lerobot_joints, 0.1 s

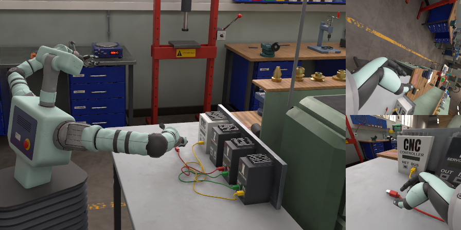R joints 78 78 -77 104 -139 31 -81, 626 -218 47, 22 65 -73, 95 -32 0, 14, tips 13 20 104, 13 57 106, 5 37 62. L joints 38 100 -6 85 140 -55 142, 596 447 341, 74 -65 17, -39 -20 90, 13, tips 13 -21 104, 13 -58 105, 5 -36 62. Torso joints 174. Base. Camera -621 -1565 914, 62 69 -36, 75 -66 4
{"right_j1.pos": 78.0, "right_j2.pos": 77.5, "right_j3.pos": -76.6, "right_j4.pos": 104.0, "right_j5.pos": -139.1, "right_j6.pos": 30.6, "right_j7.pos": -81.1, "right_grip.pos": 18, "right_thumb_x.pos": 12.6, "right_thumb_y.pos": 20.5, "right_thumb_z.pos": 104.4, "right_index_x.pos": 13.0, "right_index_y.pos": 57.5, "right_index_z.pos": 105.6, "right_middle_x.pos": 4.8, "right_middle_y.pos": 37.0, "right_middle_z.pos": 61.8, "left_j1.pos": 38.0, "left_j2.pos": 100.4, "left_j3.pos": -5.7, "left_j4.pos": 85.3, "left_j5.pos": 140.1, "left_j6.pos": -55.2, "left_j7.pos": 141.7, "left_grip.pos": 17, "left_thumb_x.pos": 12.8, "left_thumb_y.pos": -21.0, "left_thumb_z.pos": 104.1, "left_index_x.pos": 13.1, "left_index_y.pos": -57.7, "left_index_z.pos": 105.0, "left_middle_x.pos": 5.2, "left_middle_y.pos": -36.3, "left_middle_z.pos": 62.2, "t1.pos": 174.3, "forward.pos": 0.0, "left.pos": 0.0, "turn_left.pos": 0.0}

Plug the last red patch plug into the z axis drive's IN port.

{"right_j1.pos": 79.1, "right_j2.pos": 71.7, "right_j3.pos": -77.3, "right_j4.pos": 98.7, "right_j5.pos": -140.9, "right_j6.pos": 33.4, "right_j7.pos": -81.7, "right_grip.pos": 17, "right_thumb_x.pos": 12.6, "right_thumb_y.pos": 20.4, "right_thumb_z.pos": 104.3, "right_index_x.pos": 12.9, "right_index_y.pos": 57.4, "right_index_z.pos": 105.6, "right_middle_x.pos": 4.7, "right_middle_y.pos": 37.0, "right_middle_z.pos": 61.8, "left_j1.pos": 38.4, "left_j2.pos": 100.2, "left_j3.pos": -6.0, "left_j4.pos": 85.2, "left_j5.pos": 139.9, "left_j6.pos": -55.4, "left_j7.pos": 141.8, "left_grip.pos": 16, "left_thumb_x.pos": 13.1, "left_thumb_y.pos": -21.2, "left_thumb_z.pos": 104.1, "left_index_x.pos": 12.9, "left_index_y.pos": -57.7, "left_index_z.pos": 104.8, "left_middle_x.pos": 5.1, "left_middle_y.pos": -36.3, "left_middle_z.pos": 62.3, "t1.pos": 174.3, "forward.pos": 0.0, "left.pos": 0.0, "turn_left.pos": 0.0}
